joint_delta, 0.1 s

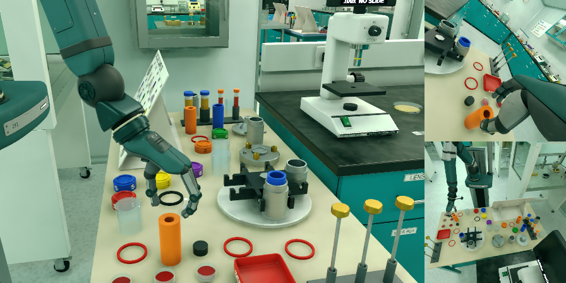R joints 23 27 135 -19 0, 480 -161 122, 1 0 -100, 92 -39 1, 51, tips 15 14 124, 21 80 126, 4 80 125. Torso joints 643. Base. Camera 554 -738 485, 0 92 -39, 100 0 0

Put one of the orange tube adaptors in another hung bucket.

R507501501502497499t500499500i500500500m500500500 B500500500
